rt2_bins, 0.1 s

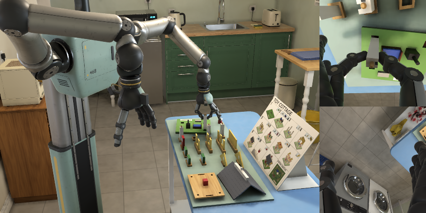R 496 -252 1242, 0 0 -100, 0 100 0, 126, tips 0 -75 145, 23 74 147, 0 74 147, -23 74 147. L 294 604 908, 6 4 -100, -87 -49 -7, 12, tips 0 16 144, 23 -79 145, 0 -14 146, -23 -82 144. Base. Camera 1114 -978 1722, -54 75 -39, 82 57 -3

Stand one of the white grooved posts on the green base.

0 128 128 128 128 128 128 0 128 128 128 128 128 128 128 128 128 128 128 128 128 128 127 128 128 128 255 128 128 128 128 128 128 128 128 128 128 128 128 128 128 128
